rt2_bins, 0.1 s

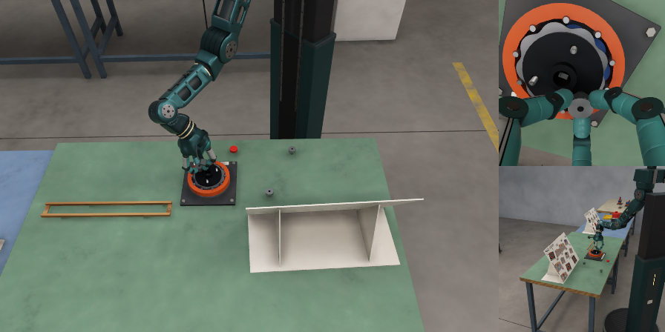R 475 148 876, -1 -2 -100, 67 -74 1, 18, tips 0 -19 152, 14 8 151, -14 8 152. Base. Camera 849 899 1859, -39 -50 -77, -76 64 -4

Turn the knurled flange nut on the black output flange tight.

0 128 128 128 128 128 84 250 128 128 128 128 128 128 128 128 128 128 128 128
